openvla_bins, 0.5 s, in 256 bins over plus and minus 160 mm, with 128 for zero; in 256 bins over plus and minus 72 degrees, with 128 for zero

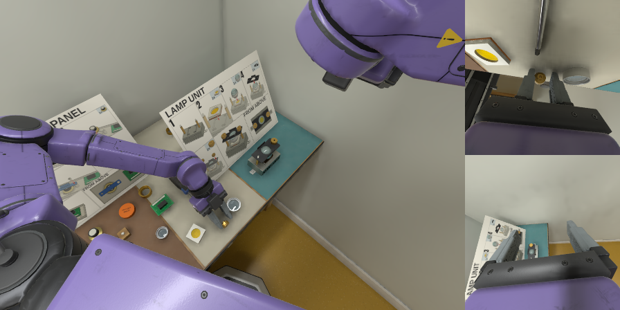R 201 -148 351, 48 -17 86, 79 51 -34, 94. L -29 200 656, 42 79 44, 70 -59 40, 32. Base. Head 18 56. Camera 675, 0 -56 -83

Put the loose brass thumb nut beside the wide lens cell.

128 128 128 128 128 128 255 121 101 99 134 123 132 85 128 128 128 128 128
